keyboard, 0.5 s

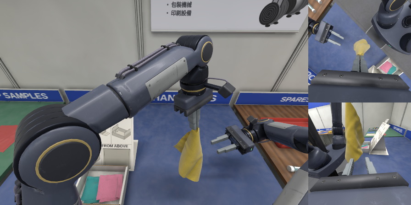R 256 499 358, -95 22 -23, -23 1 97, 35. L 125 326 314, 16 98 -10, -79 6 -62, 1. Base. Camera 1512, 0 61 80, 100 0 0

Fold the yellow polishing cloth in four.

R> a4 r7 w6 q5 L> d1 f1 s5 i2 e17 j1 x1
